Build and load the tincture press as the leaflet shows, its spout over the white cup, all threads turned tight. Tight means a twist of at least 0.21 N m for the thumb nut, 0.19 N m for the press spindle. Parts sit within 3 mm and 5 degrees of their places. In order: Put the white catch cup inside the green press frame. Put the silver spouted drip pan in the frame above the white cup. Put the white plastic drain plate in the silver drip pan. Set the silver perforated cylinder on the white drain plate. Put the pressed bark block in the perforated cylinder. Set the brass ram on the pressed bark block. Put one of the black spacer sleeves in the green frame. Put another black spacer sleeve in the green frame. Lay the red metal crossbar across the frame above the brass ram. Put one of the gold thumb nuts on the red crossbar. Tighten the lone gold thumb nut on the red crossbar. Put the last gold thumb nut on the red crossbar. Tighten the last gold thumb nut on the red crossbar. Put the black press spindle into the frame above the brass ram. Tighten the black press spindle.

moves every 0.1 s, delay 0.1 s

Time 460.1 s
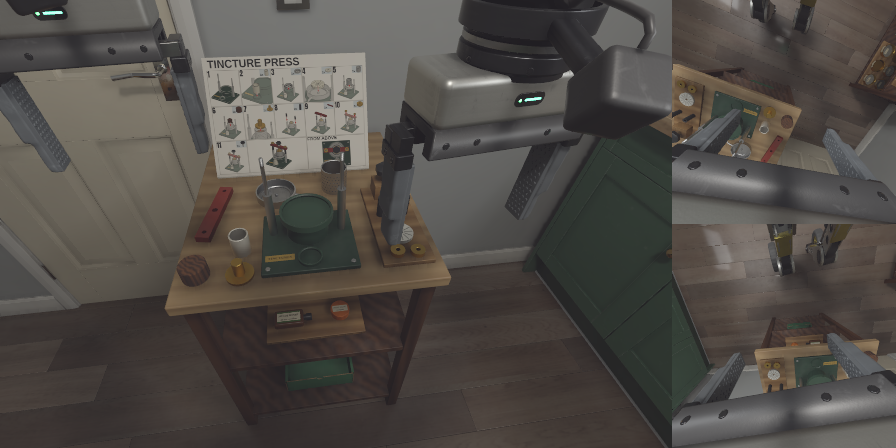C543 R527546303500600500403500475110e598503301 L454538318500600500403500475110e402500272

hold
B504500499
B514500495
B528500490
B541499486
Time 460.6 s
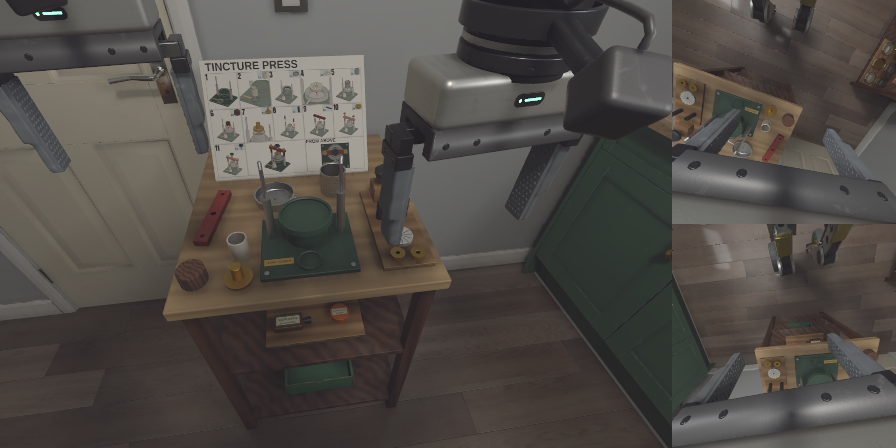C542 R527546303500600500403500475110e598503301 L454538318500600501403500475110e402500271

B551499483
B558499481
B561499480
B560499480
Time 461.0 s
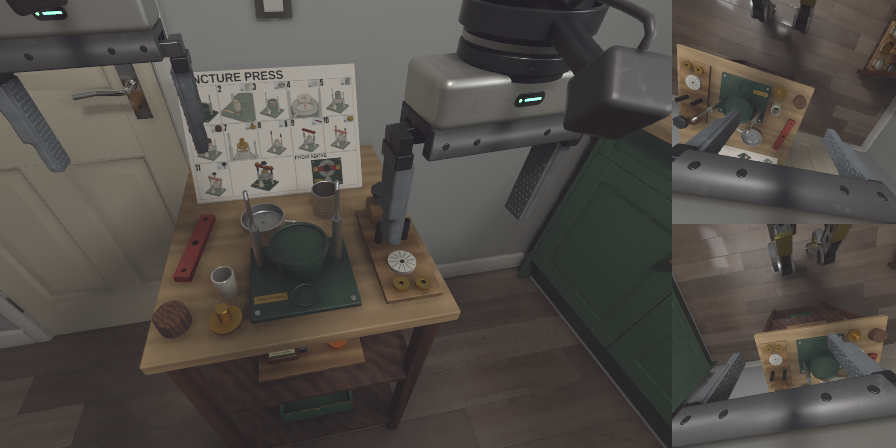C543 R527546303500600500403500475110e598503299 L454538318500600500403500475110e402500268

B556499481
B549499484
B539500487
B526500491
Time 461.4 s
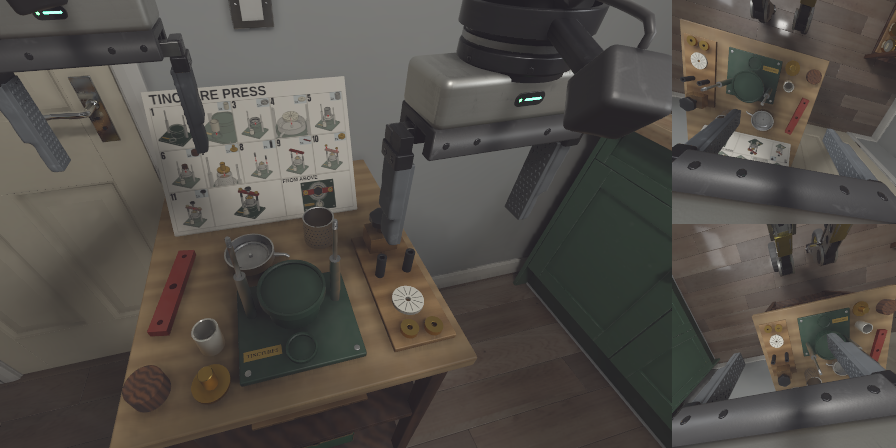C543 R527546303500600500403500475110e598503299 L454538318500600500403500475110e402500269

B512500495
hold
hold
hold
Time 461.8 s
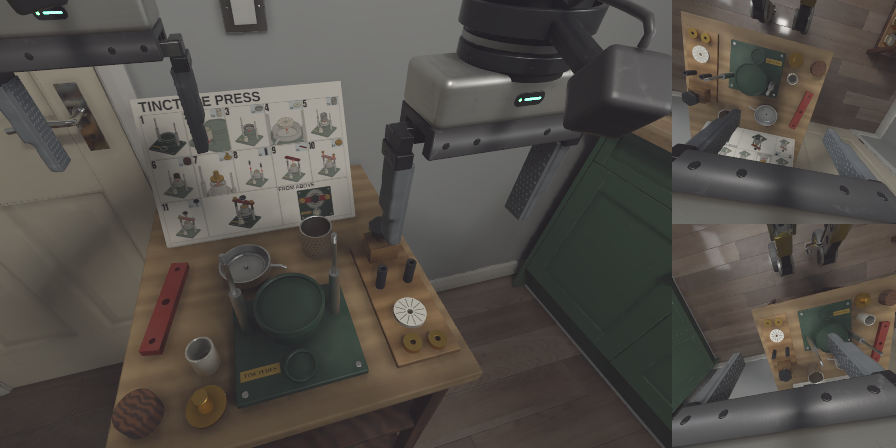C543 R527546303500600500403500475110e598503302 L454538318500600500403500475110e402500272

hold
hold
hold
R503505505 L499509499500503500497
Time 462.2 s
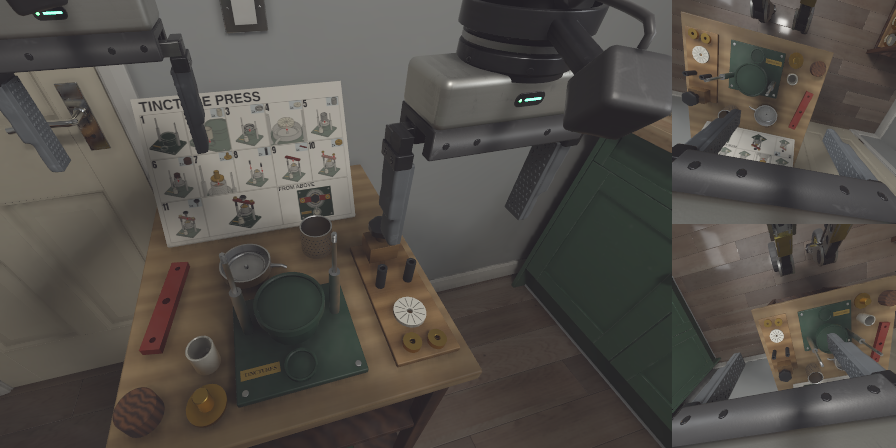C543 R527546303500600500403500475110e598503301 L454538318500600500403500475110e402500272

R507511512 L499520498500506500490
R511519521 L498532496500509500500
R514525527 L497542495500513500492
R516528531 L497548494500515500500
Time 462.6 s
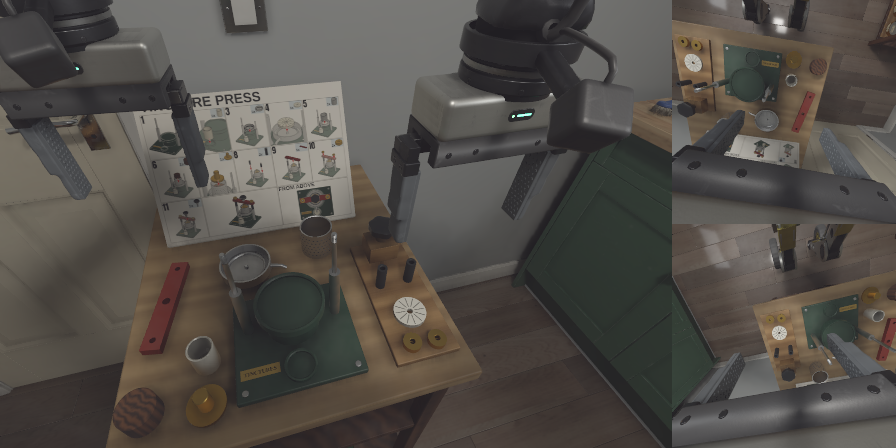C543 R530552310500600500403500475110e601507301 L454548317500600500401500485092e399504272

R518529533 L497550494500515500492
R519530533 L497551493500516500500e491522498
R518530533 L497551493500516500492
R517528531 L497551494500515500500
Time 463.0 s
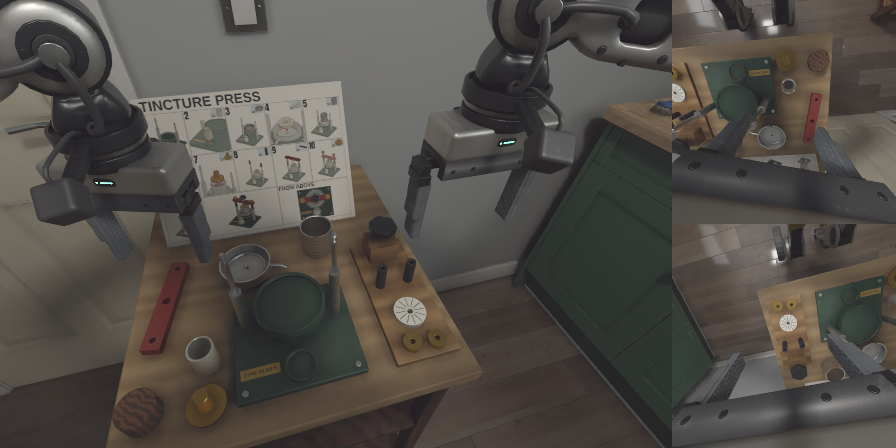C543 R538565324500600499403500475110e605516299 L452570314500600500400500510076e395515272

R515525528e504507498 L497551494500514500494
R511519521 L497551494500514500500
R507512513 L497550494500513500492
R504506506 L497549495500513500500
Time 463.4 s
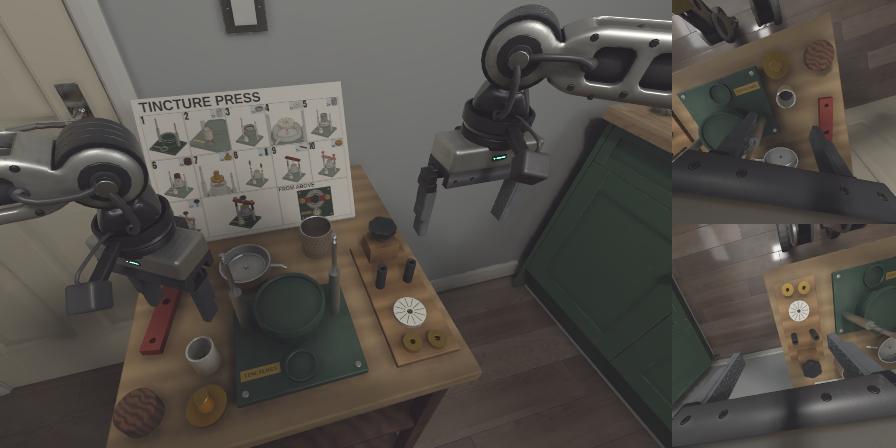C543 R544575335500600500403500475110e607520299 L451593312500600500405500531062e392526271

L498544496500514500496
L499533497500512500500
L499522499500509500500
L500511500500505500500
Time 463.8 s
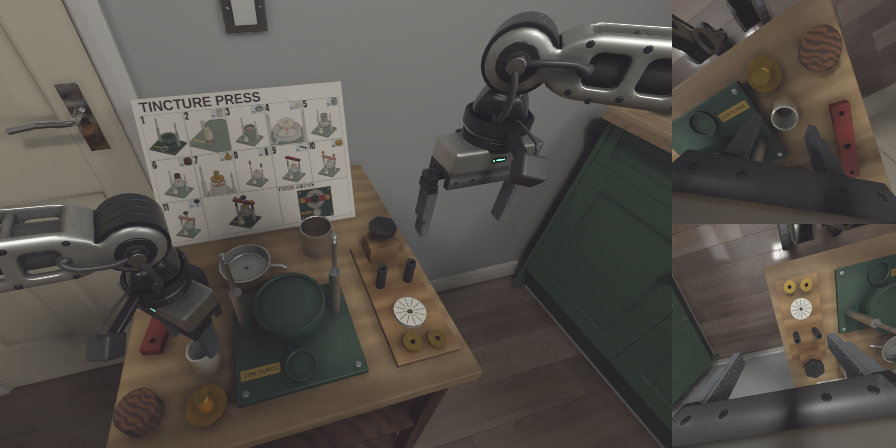C543 R545576336500600500403500475110e607521299 L450610310500600500412500548058e393535271

L500503500
hold
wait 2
L500500500
L500502500
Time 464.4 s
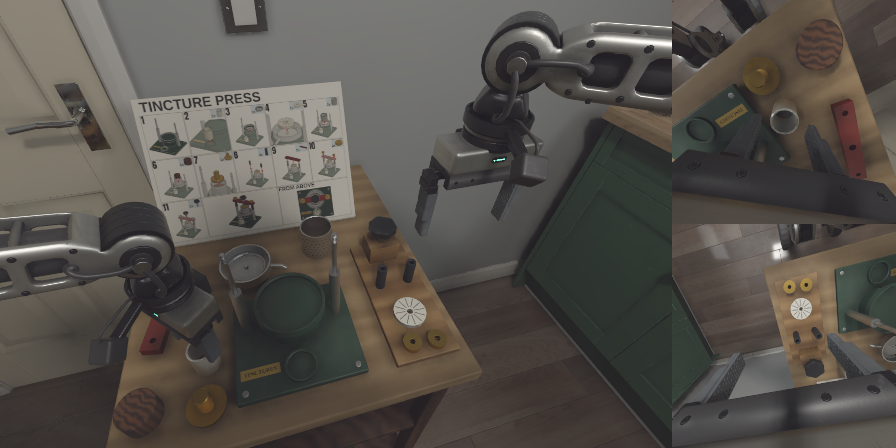C543 R545576336500600500403500475110e607520299 L450612310500600500414500551058e393537271

L499504500
L499505500
L500505500
L500505499
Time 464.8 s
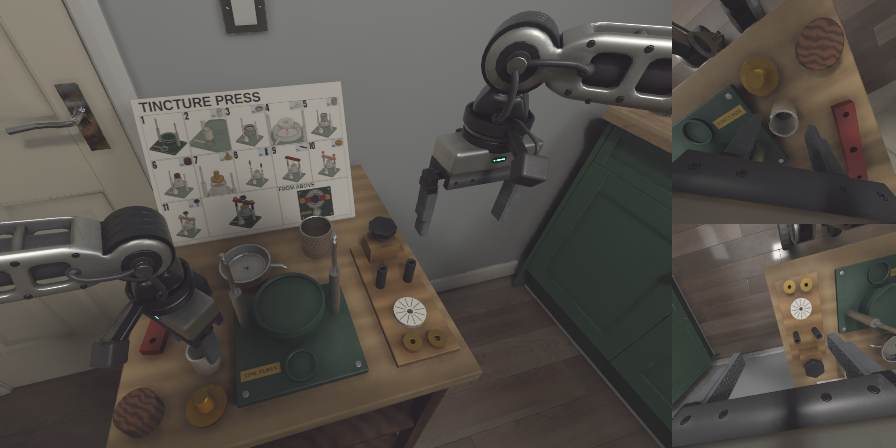C543 R545576336500600500403500475110e607520299 L450613310500600500414500550058e393537271

L500505499
L500505500
L500505500
L500505500
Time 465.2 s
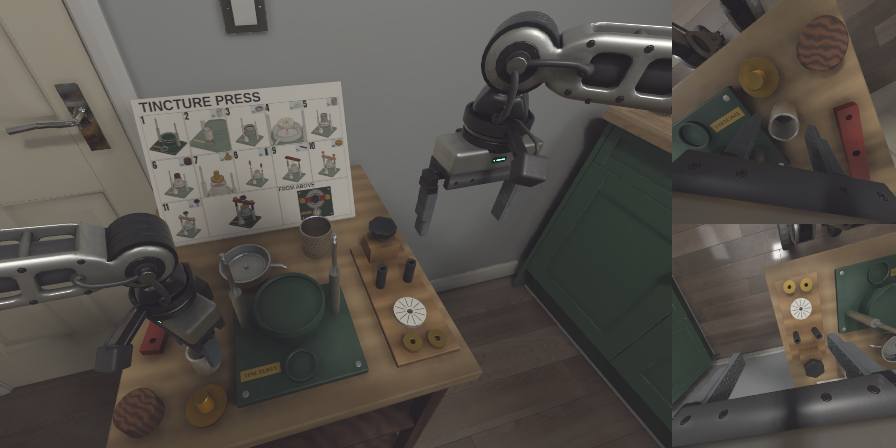C543 R545576336500600500403500475110e607520299 L450616310500600500414500550058e393539271

L500505500
L500505500
L500505500
L500504500
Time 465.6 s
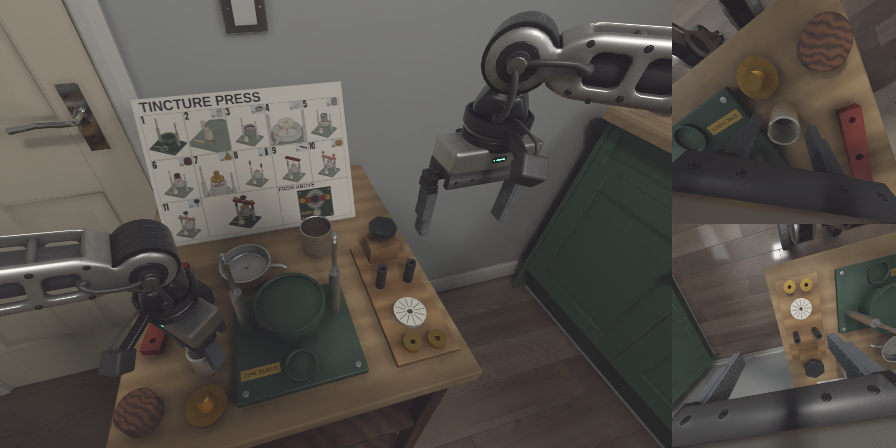C543 R545576336500600500403500475110e607520299 L450618310500600500414500550058e394540272

L500504500
L500503500
hold
hold
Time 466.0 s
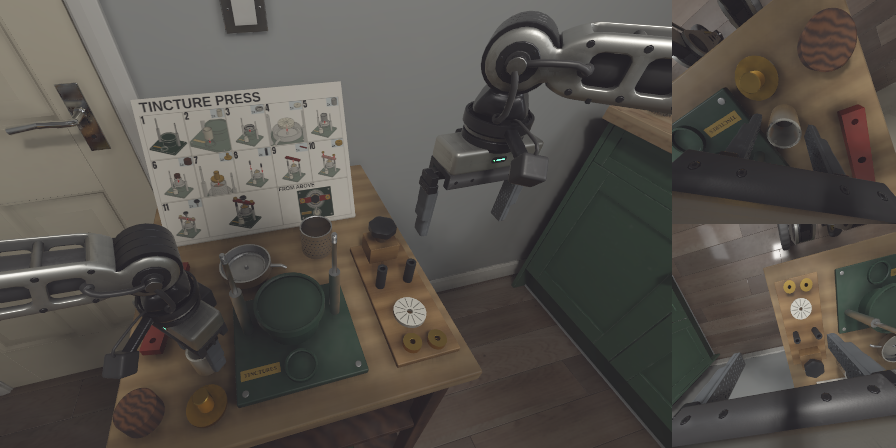C543 R545576336500600500403500475110e607520299 L450620310500600500414500550058e394541272

L500500500500500500473
hold
hold
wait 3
L500491500500500500490
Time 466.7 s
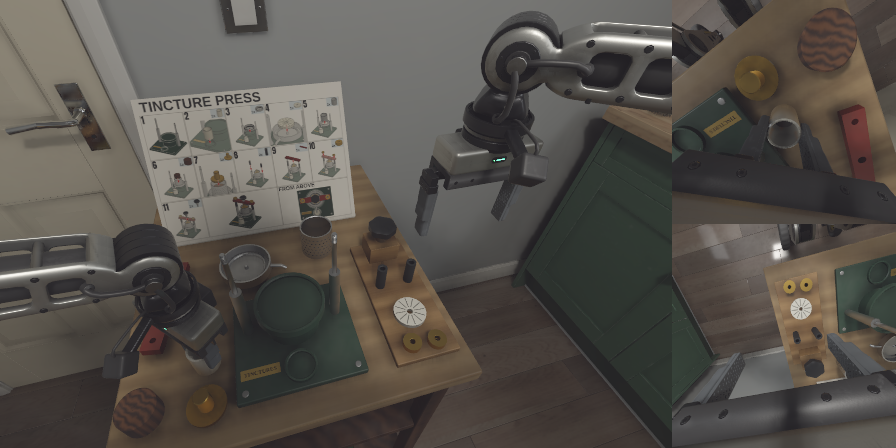C543 R545576336500600500403500475110e607520299 L450620310500600500414500550039e394541272

L500481500e496486499
L500473500500496500500
L502470499500492500500
L509475492500487500500
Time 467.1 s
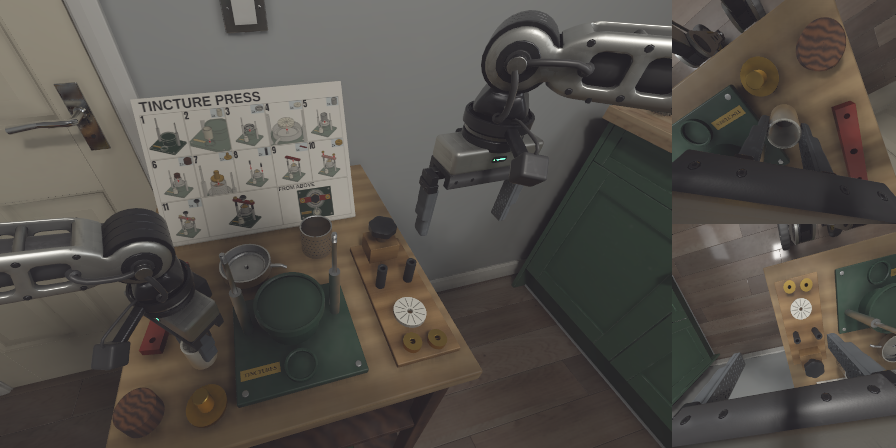C543 R545576336500600500403500475110e607520299 L450612310500600500413500548039e393536271

L517484484500483500500
L525492478500483500500
L530497477500483500500
L532501483500482500500
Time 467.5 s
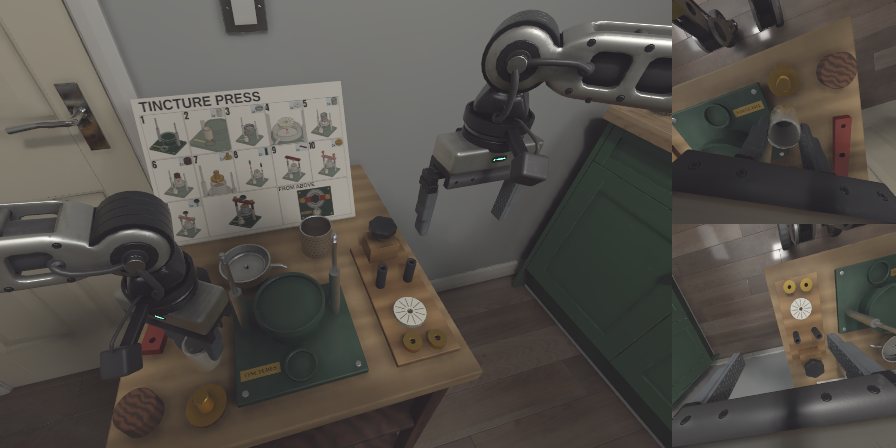C543 R545576336500600500403500475110e607520299 L455605305500600500405500530039e394533273

L532503492500482500500
L534505500499482500500
L536506508499482499500
L537507515500483499500
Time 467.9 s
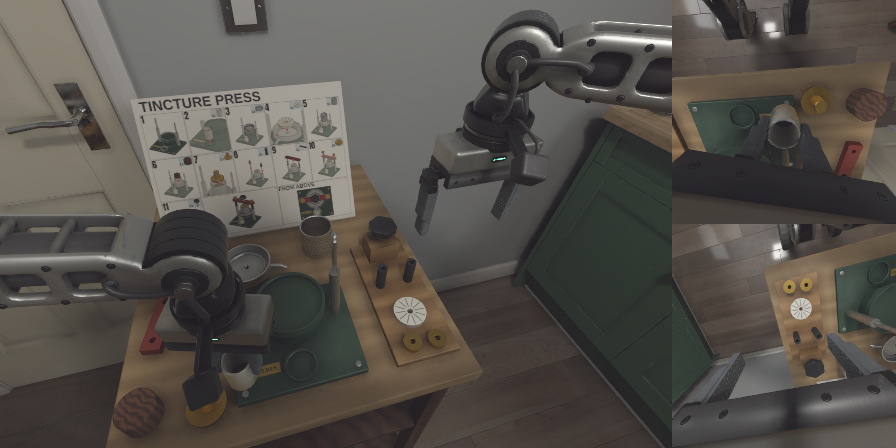C543 R545576336500600500403500475110e607520299 L471606299499600500400499501039e403536280

L535507518501485500500
L527506516501488500500
L518504511500492500500
L508502506500496499500
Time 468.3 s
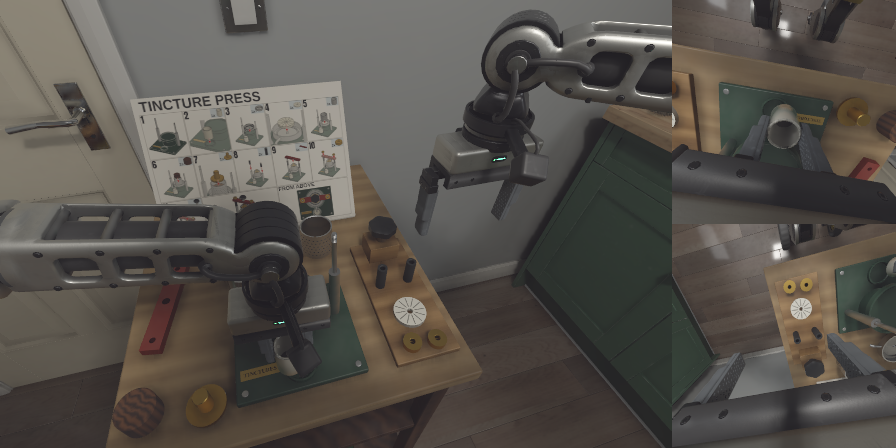C543 R545576336500600500403500475110e607520299 L485609306499600499402499478039e417540287

hold
hold
hold
L500505500
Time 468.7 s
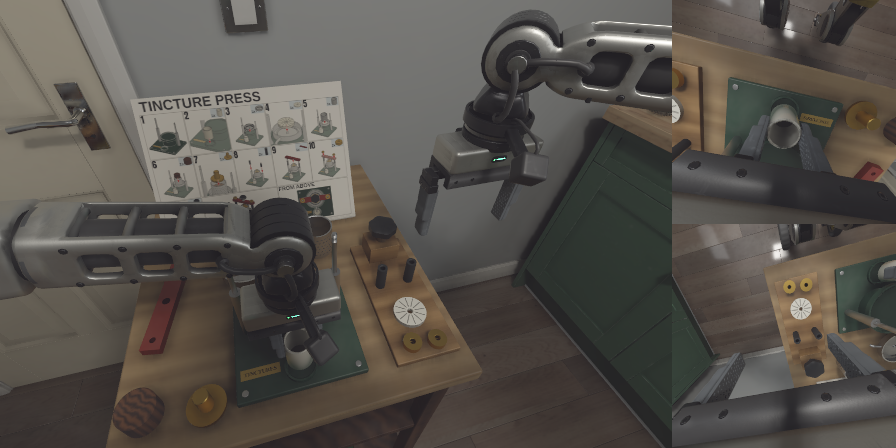C543 R545576336500600500403500475110e607520299 L488609307500600499403500475039e419541288

L500510500
L500511499
L500510500
L500509500
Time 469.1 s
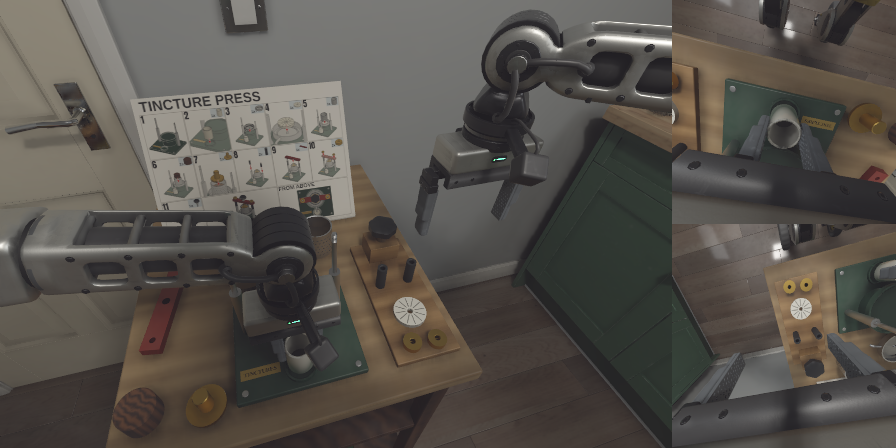C543 R545576336500600500403500475110e607520299 L488612307500600499403500475039e420543288

L500507500
L500505500
L500504500
L500503500
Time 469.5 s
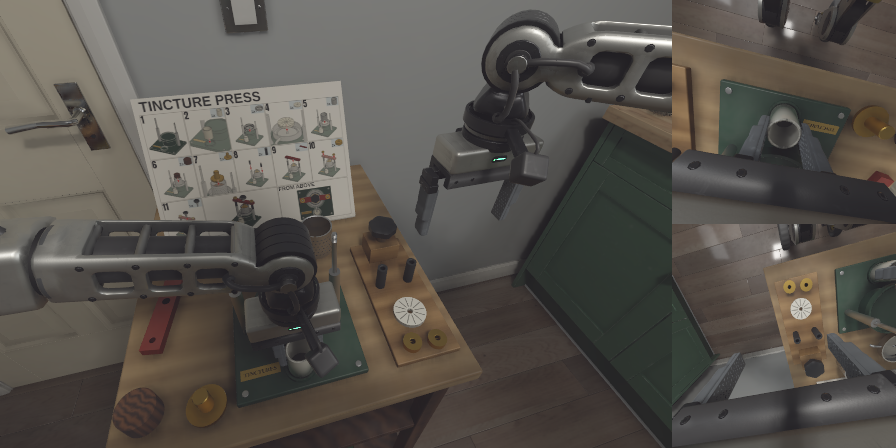C543 R545576336500600500403500475110e607520299 L488616307500600499403500475039e420544288

L500501500
hold
hold
L500500500500500500513
hold
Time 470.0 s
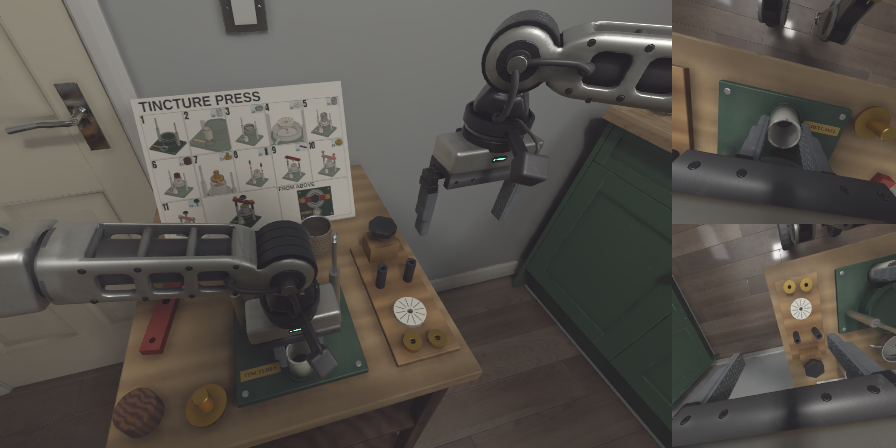C543 R545576336500600500403500475110e607520299 L488616307500600499403500475039e420545288

hold
hold
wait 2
L500490500
L500479500500500500505
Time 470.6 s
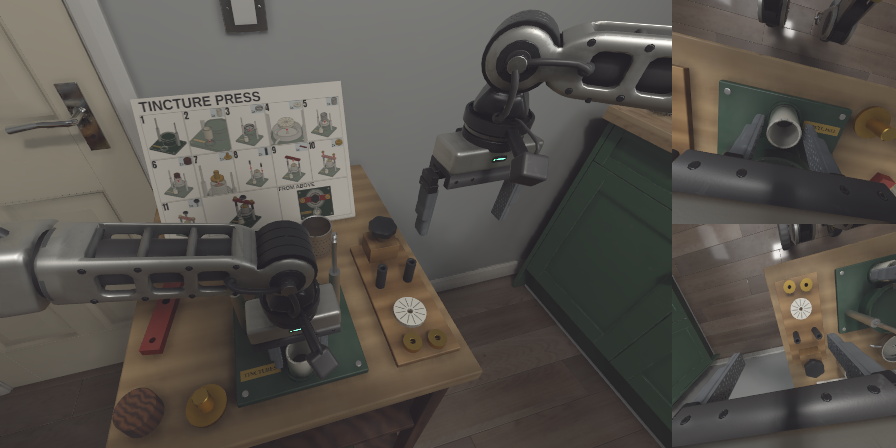C543 R545576336500600500403500475110e607520299 L488616307500600499403500475052e420545288

L500467500500498500500
L499459501500495500509
L494454504500493500500
L487454508500491500507
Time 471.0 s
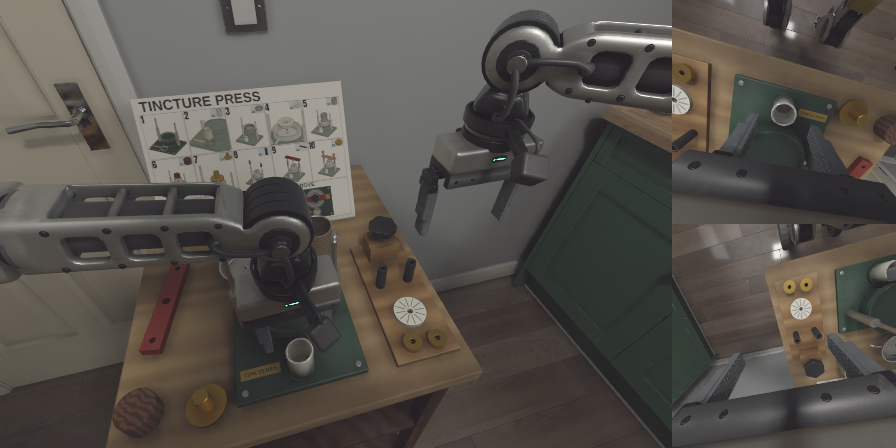C543 R545576336500600500403500475110e607520299 L487601308500600500405500470066e419538288

L474466515499491500500
L462481523499492500508
L457494529500492500500
L458503532500492500507
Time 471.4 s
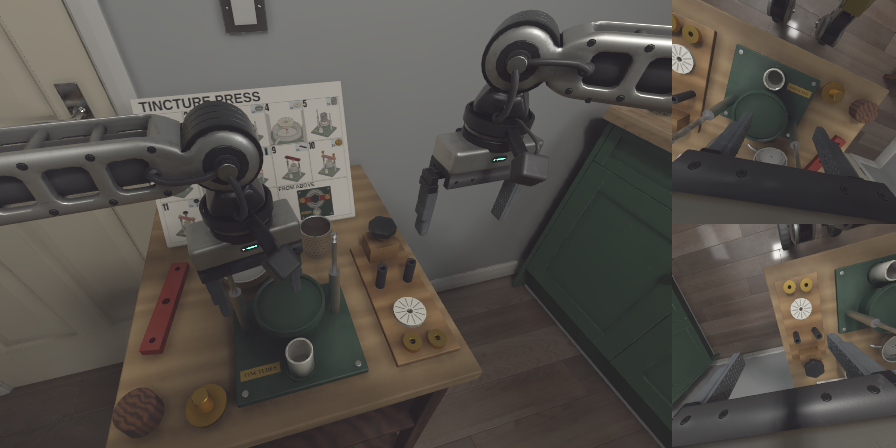C543 R545576336500600500403500475110e607520299 L474588316501600499409500458081e411530285

L464512536500491501500
L471519540500491501507
L481524543501492500500
L487528544501493500505
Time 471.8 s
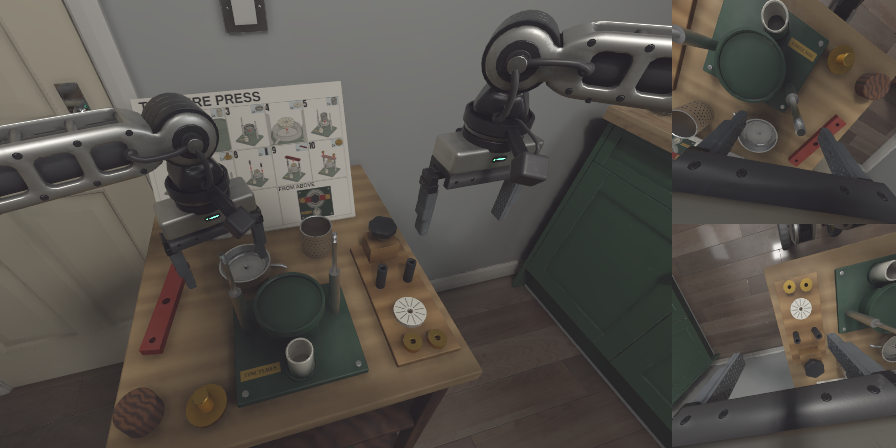C543 R545576336500600500403500475110e607520299 L461592330500600499415500448095e407532283

L493531543501494501500
L496533542501494501506
L498535537501494500500
L499535530501494500504
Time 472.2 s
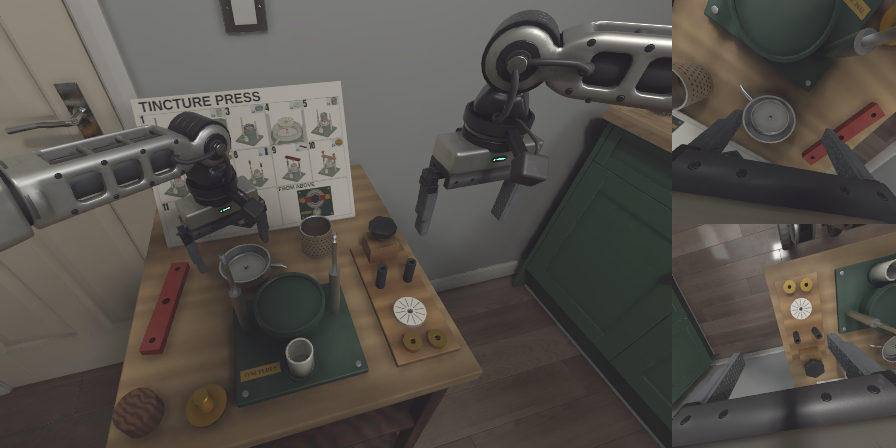C543 R545576336500600500403500475110e607520299 L456607350500600499421500438106e419539288

L500529520501495500500
L501522510501495500500
L501513504
hold
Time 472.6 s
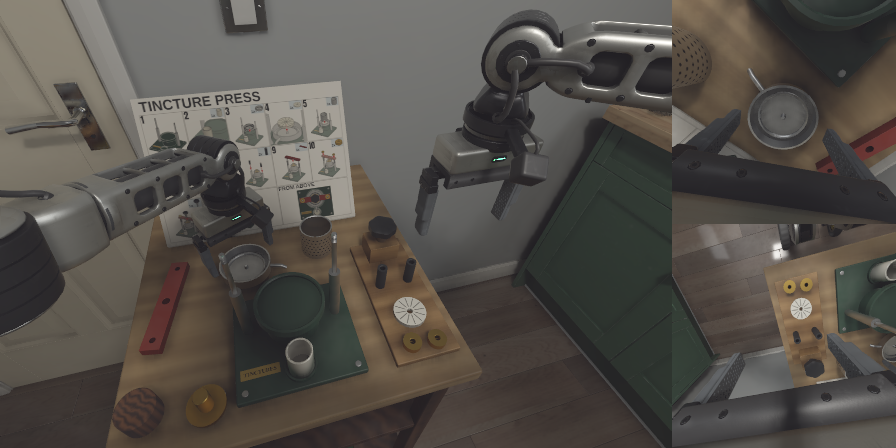C543 R545576336500600500403500475110e607520299 L456618358501600500426500432110e434546291

hold
L501500500
hold
hold
L501500500
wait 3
L500501500
L500503500500499500500
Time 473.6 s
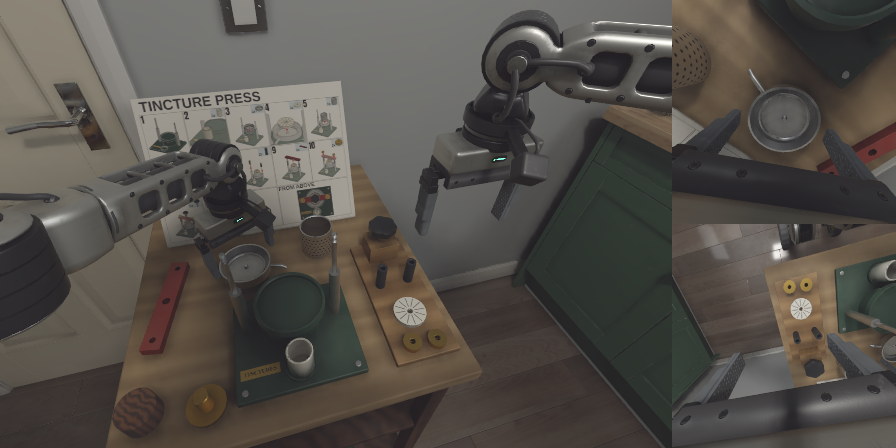C543 R545576336500600500403500475110e607520299 L456619358500600500426500432110e435547291

L500505500
L500506501500499500500
L499506500
L500505500
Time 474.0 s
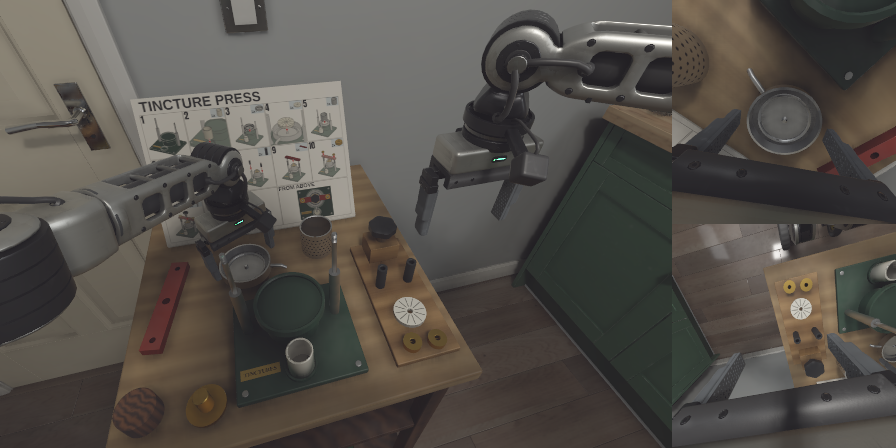C543 R545576336500600500403500475110e607520299 L456621358500600500427500431110e436548291

L499505500
L500505500
L500505500
L500505500
